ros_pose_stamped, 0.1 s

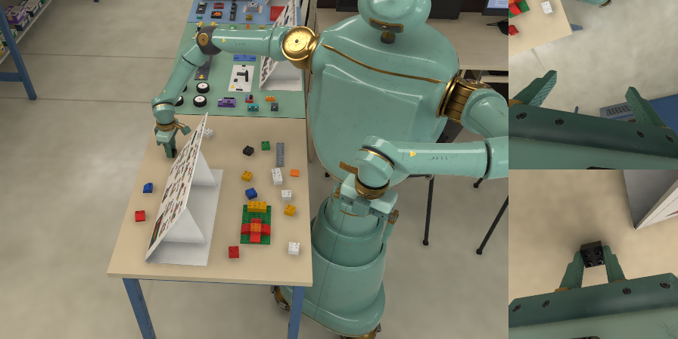R 221 -666 19, -1 0 -100, 94 35 -1, 31. L 451 149 375, 0 0 -100, 0 100 0, 110. Base. Camera 1149 314 1213, -60 -39 -70, -55 84 0
right_pose: {position: {x: 0.2212, y: -0.6656, z: 0.0188}, orientation: {x: -0.568, y: -0.823, z: 0.003, w: 0.005}}
right_gripper: {position: 0.0306}
left_pose: {position: {x: 0.4511, y: 0.1489, z: 0.3749}, orientation: {x: 0.000, y: 1.000, z: 0.002, w: 0.002}}
left_gripper: {position: 0.1100}
base: {forward: 0.0000, left: 0.0000, turn_left: 0.000}

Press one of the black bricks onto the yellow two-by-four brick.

right_pose: {position: {x: 0.2210, y: -0.6649, z: 0.0203}, orientation: {x: -0.568, y: -0.823, z: 0.003, w: 0.005}}
right_gripper: {position: 0.0195}
left_pose: {position: {x: 0.4511, y: 0.1491, z: 0.3749}, orientation: {x: 0.000, y: 1.000, z: 0.002, w: 0.002}}
base: {forward: 0.0000, left: -0.0001, turn_left: 0.000}
